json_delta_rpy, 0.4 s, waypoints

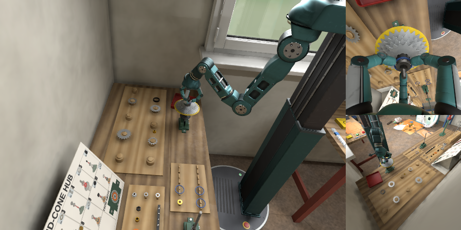R 428 -101 176, 0 17 -99, -70 71 13, 36, tips 0 -26 135, 22 13 136, -23 13 136. Base. Camera 468 869 914, 3 -75 -66, -99 -13 11

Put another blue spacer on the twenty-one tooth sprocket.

{"arm": {"position": {"x": 0.4, "y": 1.7, "z": -0.6}, "rotation": {"roll": -2.7, "pitch": 0.7, "yaw": -0.1}, "grip": 0.14, "thumb": {"thumb_x": 0.0, "thumb_y": 5.2, "thumb_z": -2.4}, "index": {"index_x": -9.4, "index_y": -5.5, "index_z": -5.5}, "middle": {"middle_x": 9.5, "middle_y": -5.5, "middle_z": -5.5}}, "base": {"forward": 0.1, "left": 0.0, "turn_left": 0.0}}
